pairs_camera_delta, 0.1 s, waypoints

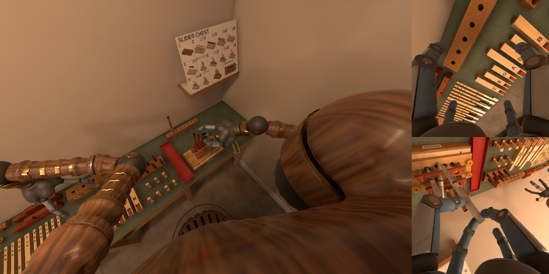R 6 6 758, -76 19 62, -62 -49 -60, 100, tips 0 -60 179, 15 -1 180, 0 60 179, -16 -2 180. L -704 280 697, 0 56 83, 91 -35 24, 195, tips 0 110 179, 110 0 179, 0 -110 179, -110 0 179. Base. Head -25 56. Camera 1715, 0 -55 -83

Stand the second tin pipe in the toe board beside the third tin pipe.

R: position x=-9 y=-13 z=+27 rotation rx=-1.3 ry=-12.4 rz=+3.1 grip=+1 thumb thumb_x=+0 thumb_y=+0 thumb_z=+0 index index_x=-11 index_y=+0 index_z=-6 middle middle_x=+0 middle_y=+0 middle_z=+0 ring ring_x=+11 ring_y=+0 ring_z=-6 | L: position x=+0 y=+0 z=+0 rotation rx=+0.1 ry=+0.0 rz=+0.0 | base forward=+0 left=+0 turn_left=+0.0 | head pan=+0.1 tilt=+0.0
